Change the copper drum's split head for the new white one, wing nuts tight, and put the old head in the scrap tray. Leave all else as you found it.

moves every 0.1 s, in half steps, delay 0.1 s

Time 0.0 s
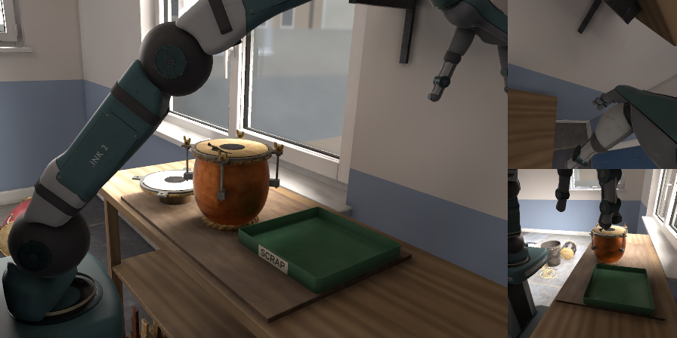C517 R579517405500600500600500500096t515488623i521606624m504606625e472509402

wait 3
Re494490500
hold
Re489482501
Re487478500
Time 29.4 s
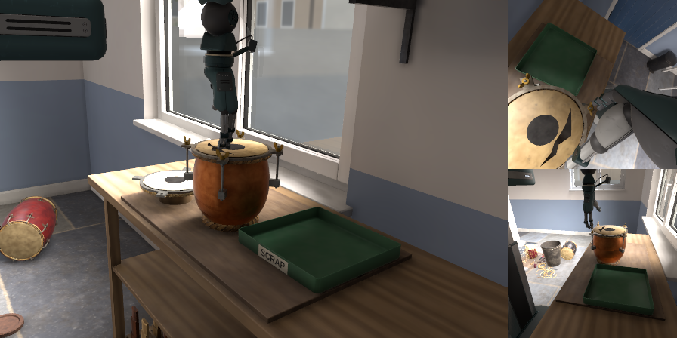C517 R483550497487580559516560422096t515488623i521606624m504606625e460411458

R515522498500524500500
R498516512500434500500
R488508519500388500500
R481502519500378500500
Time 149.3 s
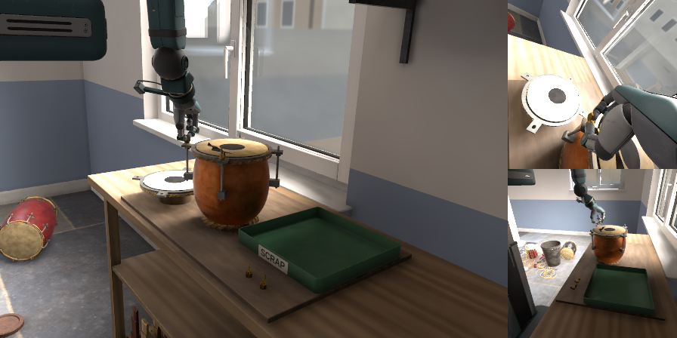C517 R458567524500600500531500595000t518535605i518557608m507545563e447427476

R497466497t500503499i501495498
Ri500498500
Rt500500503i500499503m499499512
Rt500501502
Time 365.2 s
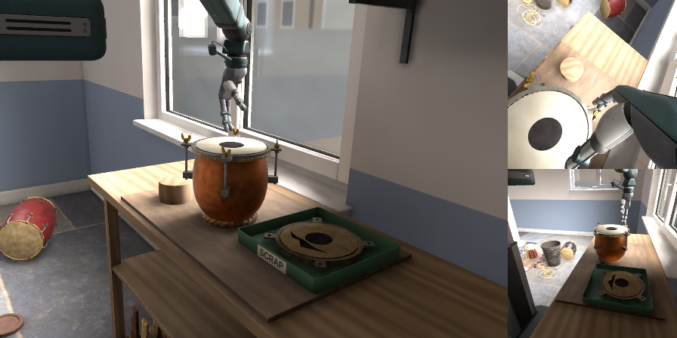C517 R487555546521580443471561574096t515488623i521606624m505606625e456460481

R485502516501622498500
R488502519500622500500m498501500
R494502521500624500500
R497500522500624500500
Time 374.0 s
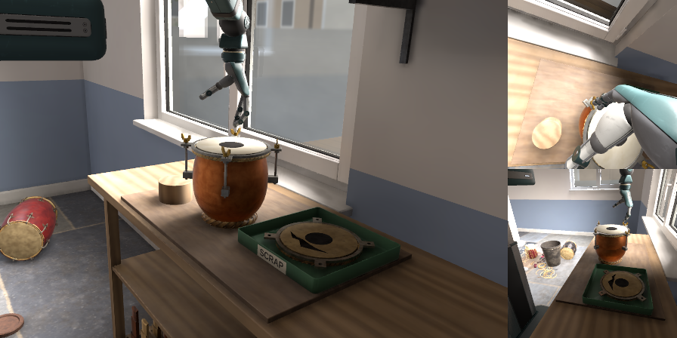C517 R477551552441580490579560514096t515488623i521606624m504606625e456446479

R515498465500378500500
R522500469500378500500
R527500475498378499500
R533500481498378499500
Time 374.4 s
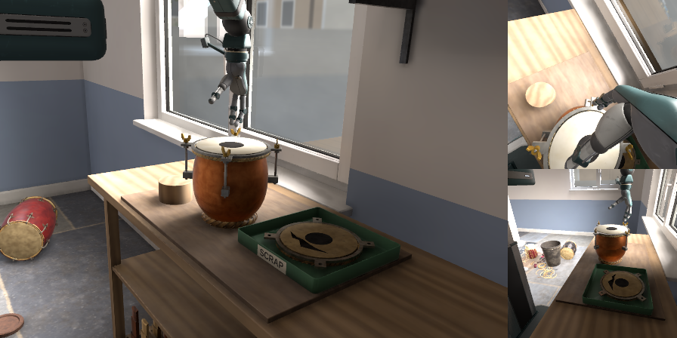C517 R482551542477580445531560574096t515488623i521606624m504606625e457447479

R537500488500378500500
R539500495500378500500
R539500504500378500500
R538500514500378500500
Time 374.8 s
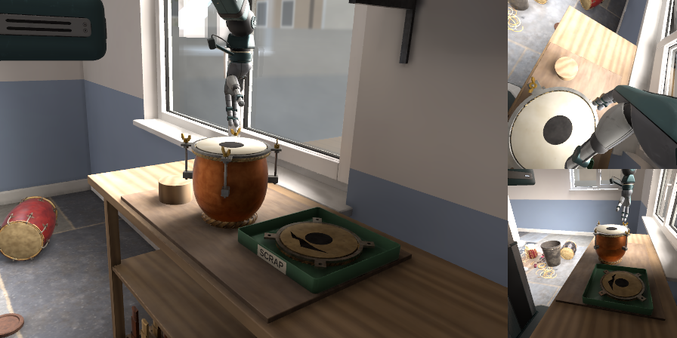C517 R491551540522580444471560575096t515488623i521606624m504606625e458448479

R533500521500378500500
R528500525500378500500
R522500532500378500500
R513500533500378500500
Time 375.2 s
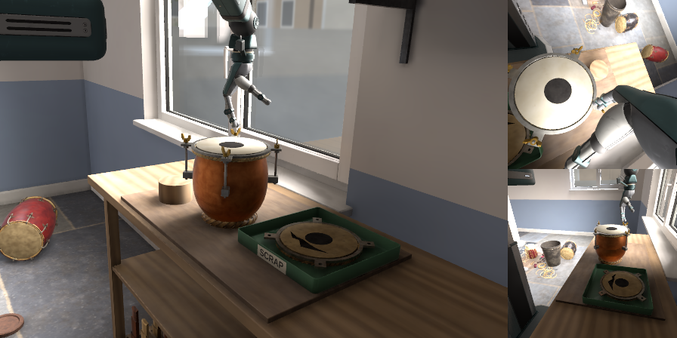C517 R500551547559580489422560516096t515488623i521606624m504606625e458453479

R506502535500378500500
R497510537500378500500
R491520531500394500500
R488522505500476500500
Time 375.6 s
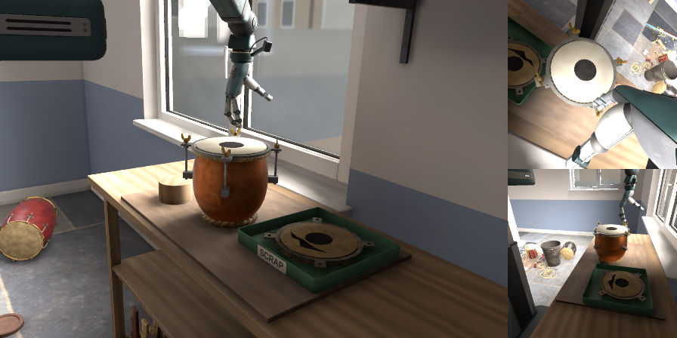C517 R500551555550580533433560456096t515488623i521606624m504606625e458455480

R490516478500566500500
R485508468500612500500
R477502472500622500500
R474502482500622500500m499502500
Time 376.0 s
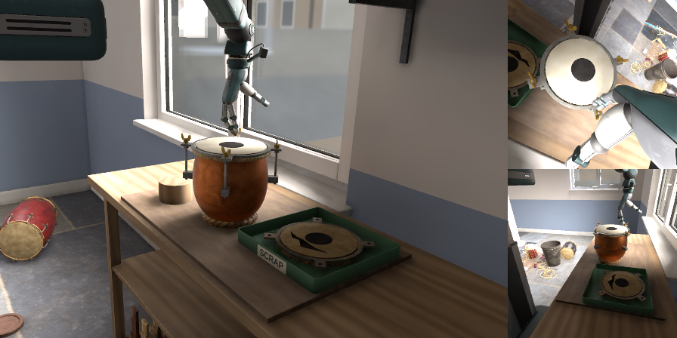C517 R498555552557580520425560473096t515488623i521606624m505605625e457456480

R474500490500622500500
R475500494500622500500m499503500
R475500494500624500500
R475500499500624500500m498503499
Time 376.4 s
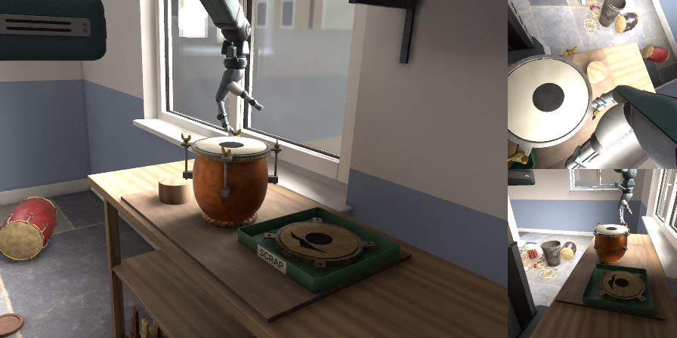C517 R492555547552580469431560541096t515488623i521606624m505605626e456458481

R478500504500622500500
R478500510501622498500
R481500513502622499500
R485500516501624498500m498501500
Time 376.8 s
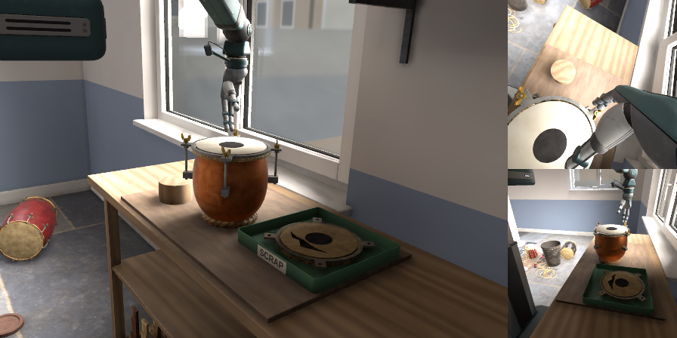C517 R484555547502580440497561580096t515488623i521606624m505607625e456460481

R488500519500622500500
R493502523500622500500
R497502522500624500500
R502500520500624500500m498499500
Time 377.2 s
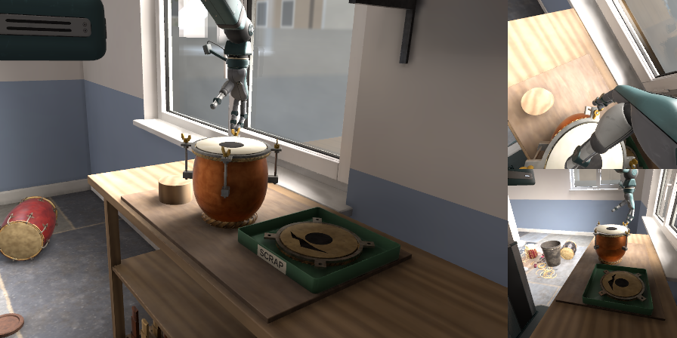C517 R481555551460580455554560559096t515488623i521606624m505608625e457460481

R505500518500622500500
R509502517500622500500m497499500
R512502516500624500500m497498500
R515500511500624500500
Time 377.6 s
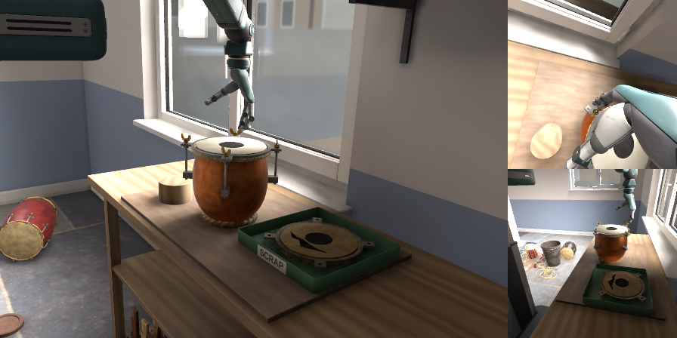C517 R481555558440580504580560496096t515488623i521606624m504608625e457457480

R517500507499622502500m498498501
R518502503499622502500
R519502500498624501500m498497501
R518500495498624501500
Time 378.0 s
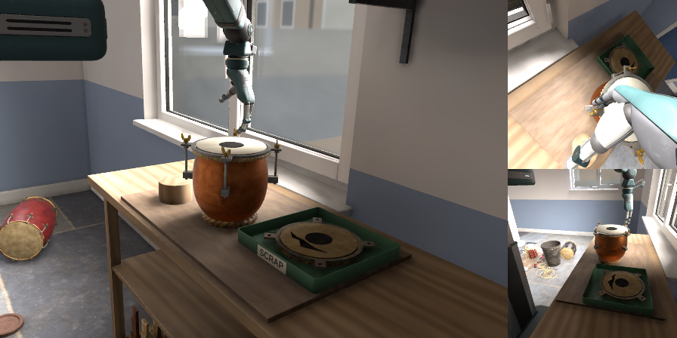C517 R486555562465580549547561436096t515488623i521606624m504608625e457455480

R515500492500614500500m499497500
R508502494500574500500
hold
hold
